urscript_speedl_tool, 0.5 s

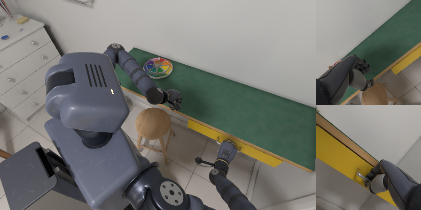R 315 886 387, 33 76 55, 38 -65 66, 0, tips 14 38 123, 19 49 125, 4 50 124, -13 52 122, -28 51 109. L 60 742 549, 12 99 4, -62 11 -78, 25, tips 15 -27 125, 21 -67 125, 4 -67 125, -13 -67 122, -28 -69 109. Base. Camera 1643, -4 80 60, 100 5 0

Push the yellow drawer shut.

speedl(in_tool([0.000, 0.010, 0.008, 0.00, 0.00, 0.00]), a=5) # right
rq_move(255) # right
set_thumb([0.000, 0.000, 0.000]) # right
set_index([0.000, 0.000, 0.000]) # right
set_middle([0.000, 0.002, -0.001]) # right
set_ring([0.000, 0.000, 0.000]) # right
set_little([0.000, 0.000, 0.000]) # right
speedl(in_tool([0.000, 0.000, 0.000, 0.00, 0.00, 0.00]), a=5) # left
rq_move(188) # left
set_thumb([0.000, 0.000, 0.000]) # left
set_index([0.000, 0.000, 0.000]) # left
set_middle([0.000, 0.000, 0.000]) # left
set_ring([0.000, 0.000, 0.000]) # left
set_little([0.000, 0.000, 0.000]) # left
set_base([0.000, 0.000, 0.000])
